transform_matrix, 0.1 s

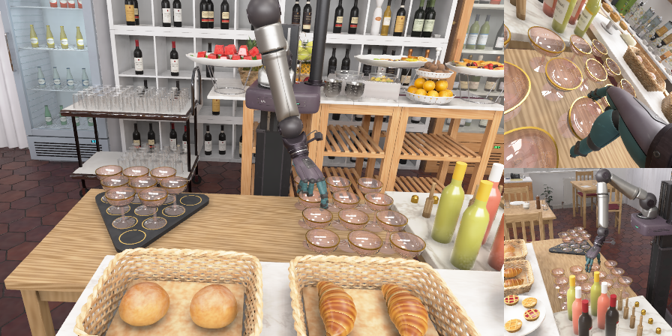R 458 177 96, 0 0 -100, 74 67 0, 96, tips 15 -12 123, 24 106 124, 6 107 126, -10 40 66, -21 39 60. Base. Camera 1530 151 639, -91 -14 -39, -17 98 4
matrix: -0.672 0.741 -0.001 0.458 0.741 0.672 0.001 0.177 0.001 0.000 -1.000 0.096; gripper: 0.096; thumb: 0.015 -0.012 0.123; index: 0.024 0.106 0.124; middle: 0.006 0.107 0.126; ring: -0.010 0.040 0.066; little: -0.021 0.039 0.060
base: 0.000 0.000 0.000

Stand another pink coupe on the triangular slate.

gripper: 0.087; thumb: 0.015 -0.001 0.125; index: 0.024 0.097 0.126; middle: 0.006 0.102 0.126; ring: -0.010 0.040 0.065; little: -0.021 0.039 0.059
